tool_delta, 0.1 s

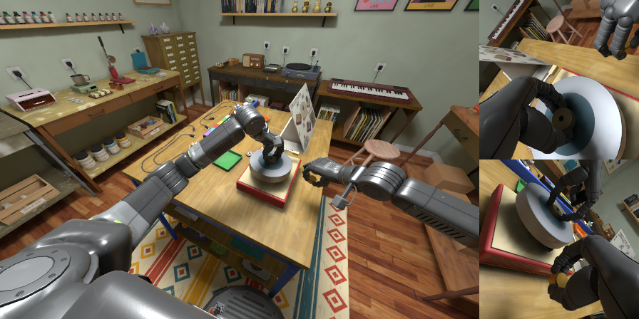R 260 451 377, 3 94 33, -58 -26 77, 18, tips 14 30 124, 23 59 123, 5 67 125, -10 43 56, -22 41 51. L 125 429 471, 0 100 0, -83 0 -56, 30, tips 15 -24 124, 24 -68 125, 6 -69 126, -10 -42 56, -22 -41 51. Base. Camera 578, 0 68 73, 100 0 0

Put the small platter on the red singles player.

R500500500500500500485t499511497i500499500m500491497r500500500l500500500 L501500498500500500485t502475492i498512497m499513496r500500500l500500500 B500500500
